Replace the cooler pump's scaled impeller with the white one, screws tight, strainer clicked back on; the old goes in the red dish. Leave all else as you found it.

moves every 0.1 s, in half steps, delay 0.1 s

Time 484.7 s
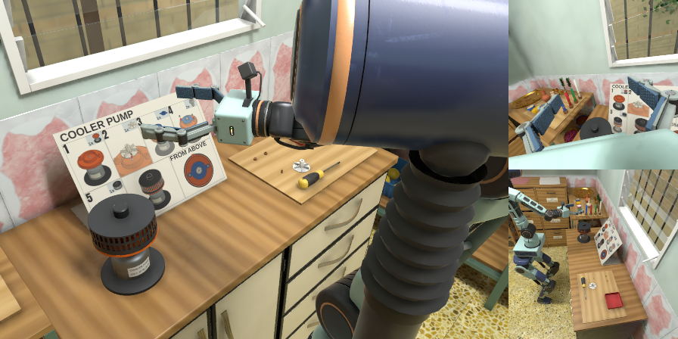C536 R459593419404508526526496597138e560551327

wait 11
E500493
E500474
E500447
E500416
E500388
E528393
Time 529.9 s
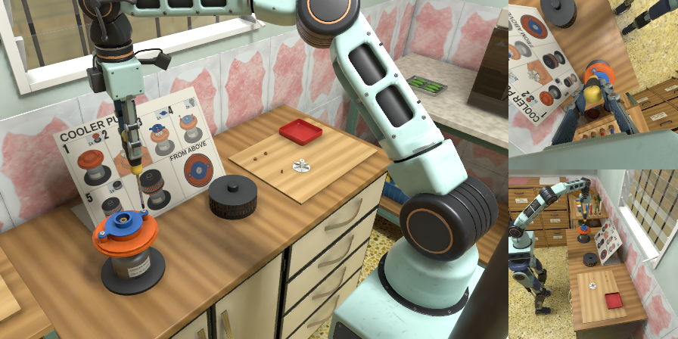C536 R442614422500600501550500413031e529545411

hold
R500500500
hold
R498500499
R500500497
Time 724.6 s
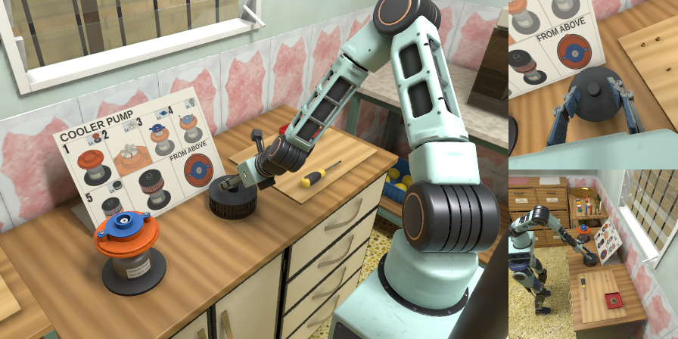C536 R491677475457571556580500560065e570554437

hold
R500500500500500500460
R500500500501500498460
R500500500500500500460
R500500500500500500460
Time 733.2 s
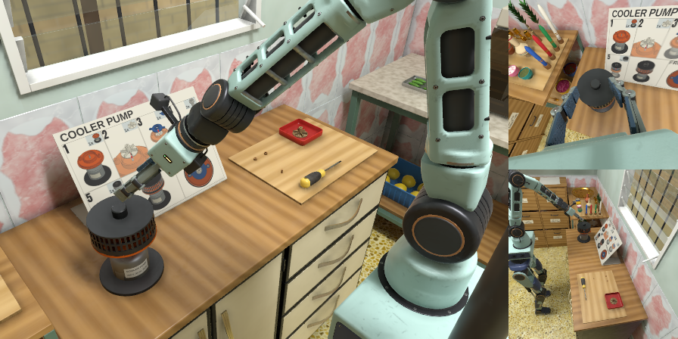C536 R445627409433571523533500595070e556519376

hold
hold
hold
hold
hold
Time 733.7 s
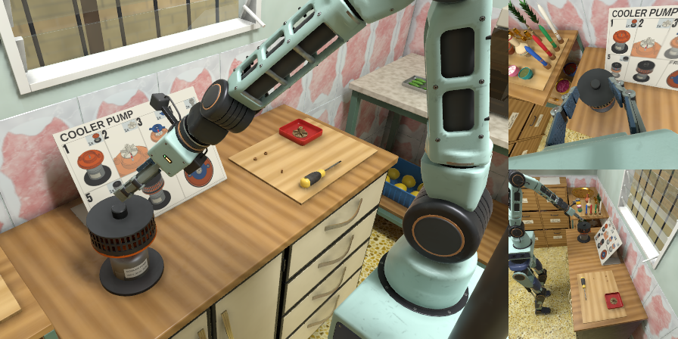C536 R445627409433571523533500595070e556519376

done
